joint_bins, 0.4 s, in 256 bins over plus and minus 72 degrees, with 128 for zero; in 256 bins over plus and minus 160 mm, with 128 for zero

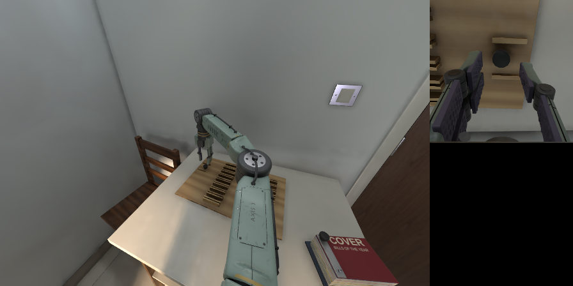R joints 10 99 -87 53 96 -98 -124, 862 198 79, 0 0 -100, 20 98 0, 42. Torso joints 617. Base. Camera 245 18 551, 85 17 -50, 20 -98 0

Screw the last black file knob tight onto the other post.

129 123 125 131 126 134 116 76 129 128 128 128
